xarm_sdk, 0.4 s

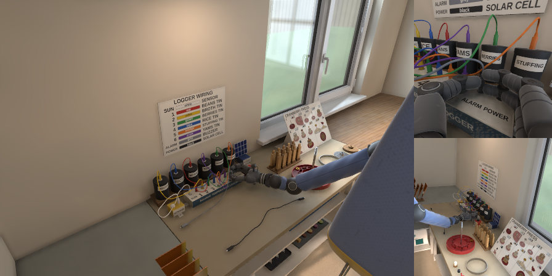R 918 -97 70, 86 50 -4, 50 -86 2, 2, tips 0 -15 160, 15 8 161, -15 11 162. Base. Camera -91 650 937, 76 -45 -46, -52 -85 -3
arm.set_servo_cartesian([917.7, -96.7, 69.6, 152.7, -87.5, 57.6])
arm.set_gripper_position(9)
arm.move_thumb(0.0, -14.8, 160.1)
arm.move_index(15.2, 7.8, 161.2)
arm.move_middle(-15.2, 10.8, 162.0)
base.move(0.0, 0.0, 0.0)

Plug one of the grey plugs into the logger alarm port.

arm.set_servo_cartesian([916.7, -97.1, 68.4, 156.3, -87.4, 54.0])
arm.set_gripper_position(68)
arm.move_thumb(0.0, -21.3, 159.1)
arm.move_index(15.2, 18.9, 159.7)
arm.move_middle(-15.2, 19.3, 159.4)
